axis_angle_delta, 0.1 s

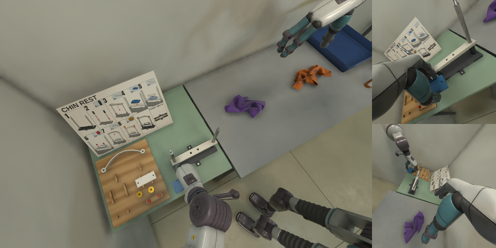R 513 -307 435, -1 0 -100, 59 81 0, 119, tips 21 -14 152, 30 130 154, 6 130 155. L 552 236 129, 5 14 -99, -94 34 0, 41, tips 22 -26 153, 33 -88 155, 9 -88 154. Base. Camera 501 276 837, 28 -29 -91, -75 -66 -2

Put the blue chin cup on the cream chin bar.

right position: 0.0 0.0 0.0; thumb: 0.0 0.0 0.0; index: 0.0 0.0 0.0; middle: 0.0 0.0 0.0
left position: -1.4 -5.1 0.2; rotation: 0.18 0.94 -0.30 0.3; gripper: 2.6; thumb: 0.1 -1.4 -0.2; index: -0.1 0.7 -0.1; middle: 0.0 0.7 -0.2
base: 0.0 0.0 0.0
